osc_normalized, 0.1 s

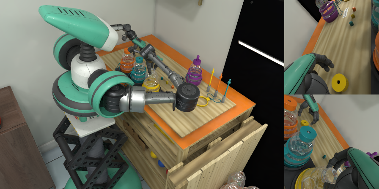R 405 17 1044, 4 2 -100, 87 50 4, 27, tips 13 23 124, 24 65 124, 6 66 123, -10 43 56, -22 42 51. L 546 336 925, 0 0 -100, -63 77 0, 68, tips 15 -5 125, 24 -88 126, 6 -88 126, -10 -40 66, -21 -39 60. Base. Camera -295 -858 1848, 44 61 -66, 82 -57 2

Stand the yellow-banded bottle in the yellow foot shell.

[0.002, 0.000, 0.046, 0.000, 0.000, 0.000, 0.74, -0.005, -0.048, 0.029, 0.005, 0.023, 0.014, 0.002, 0.018, 0.005, 0.000, 0.000, 0.000, 0.000, 0.000, 0.000, 0.000, 0.000, 0.000, 0.000, 0.000, 0.000, -0.42, 0.000, 0.000, 0.000, 0.000, 0.000, 0.000, 0.000, 0.000, 0.000, 0.000, 0.000, 0.000, 0.000, 0.000, 0.000, 0.000, 0.000, 0.000]
